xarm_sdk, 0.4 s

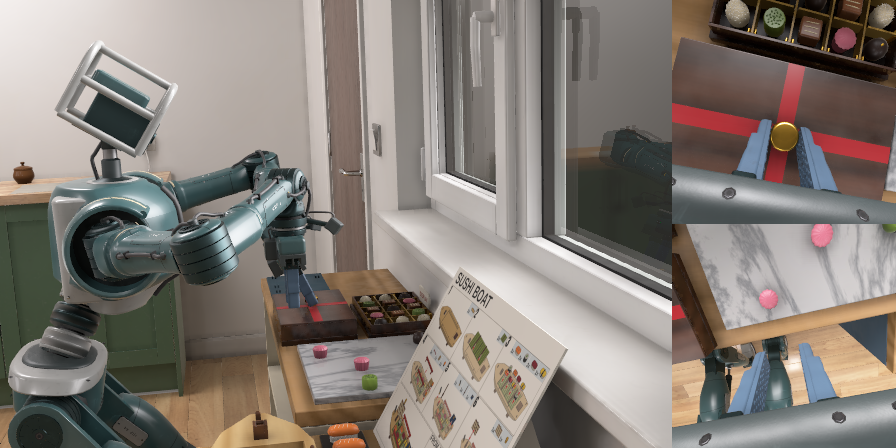R 359 -233 132, 0 0 -100, 2 -100 0, 32. L 415 18 63, 42 0 -91, 0 -100 0, 27. Base. Camera 249 -1777 544, 12 98 -18, 99 -13 -5
right.set_servo_cartesian([358.7, -233.1, 132.0, 180.0, -0.2, 1.0])
right.set_gripper_position(244)
left.set_servo_cartesian([414.6, 18.0, 63.3, -179.9, -24.6, 0.1])
left.set_gripper_position(208)
base.move(0.0, 0.0, 0.0)

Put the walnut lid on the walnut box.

right.set_servo_cartesian([358.7, -232.8, 132.3, 180.0, -0.1, 1.0])
left.set_servo_cartesian([414.6, 18.0, 62.3, -179.9, -24.6, 0.1])
left.set_gripper_position(324)
